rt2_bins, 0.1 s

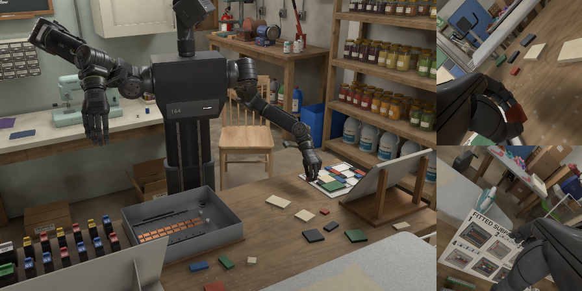R 489 -288 461, 0 0 -100, 100 0 0, 81, tips 13 -10 103, 18 89 104, 3 90 105, -11 90 102, -24 88 86. L 181 459 56, 17 0 -99, -98 -4 -17, 22, tips 12 -22 104, 20 -57 105, 5 -57 105, -9 -35 47, -18 -35 43. Base. Camera 1478 -191 837, -90 19 -41, 22 98 -3

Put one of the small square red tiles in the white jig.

0 128 128 128 128 128 128 0 128 128 128 128 128 128 128 128 128 128 128 128 128 128 128 117 139 127 128 125 135 232 128 128 128 128 128 128 128 128 128 128 128 128 128 128 128 128 128 128
